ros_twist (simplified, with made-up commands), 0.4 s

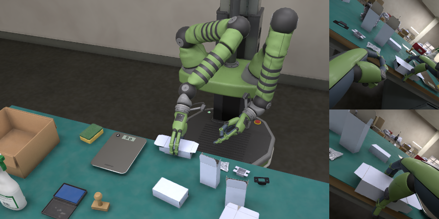R 699 -42 9, 30 0 -95, 95 2 30, 76, tips 15 -3 145, 22 87 143, 6 88 143. L 563 84 26, 31 -86 -40, -93 -36 6, 0, tips 35 -91 108, 30 -119 143, 5 -30 68. Camera 1689 379 1040, -72 -34 -61, -39 92 -6

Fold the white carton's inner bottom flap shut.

right_twist: {linear: {x: 0.000, y: 0.000, z: 0.000}, angular: {x: 0.00, y: 0.00, z: 0.00}}
right_gripper: {position: 0.061}
right_thumb: {thumb_x: 0.000, thumb_y: 0.000, thumb_z: 0.000}
right_index: {index_x: 0.000, index_y: 0.000, index_z: 0.000}
right_middle: {middle_x: 0.000, middle_y: 0.000, middle_z: 0.000}
left_twist: {linear: {x: -0.039, y: 0.052, z: 0.023}, angular: {x: 0.10, y: 0.06, z: 0.00}}
left_gripper: {position: 0.000}
left_thumb: {thumb_x: 0.000, thumb_y: 0.000, thumb_z: 0.000}
left_index: {index_x: 0.000, index_y: 0.000, index_z: 0.000}
left_middle: {middle_x: 0.000, middle_y: 0.000, middle_z: 0.000}
